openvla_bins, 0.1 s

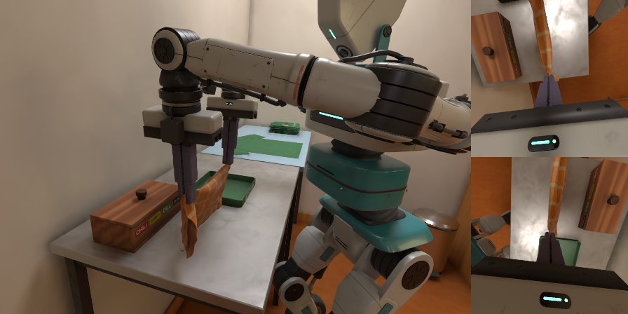R -20 7 706, -8 97 21, -95 -14 28, 2. L -93 74 493, -2 92 40, 95 14 -27, 2. Base. Camera 396, 4 -95 -31

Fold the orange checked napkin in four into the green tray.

145 127 122 128 128 128 7 145 127 122 128 128 128 9 128 128 128
